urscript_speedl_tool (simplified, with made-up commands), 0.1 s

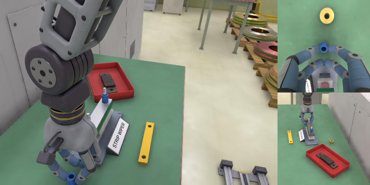R -112 401 305, -1 100 0, -98 -1 19, 15, tips 19 -15 147, 18 16 146, -18 8 144, -18 -8 144. Base. Camera 433, 3 54 84, 100 -6 0

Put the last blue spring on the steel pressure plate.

speedl(in_tool([0.002, 0.009, -0.217, 0.00, 0.00, 0.00]), a=5)
rq_move(254)
set_thumb([0.000, 0.000, 0.000])
set_index([0.000, 0.000, 0.000])
set_middle([0.000, 0.000, 0.000])
set_ring([0.000, 0.000, 0.000])
set_base([0.000, 0.000, 0.00])
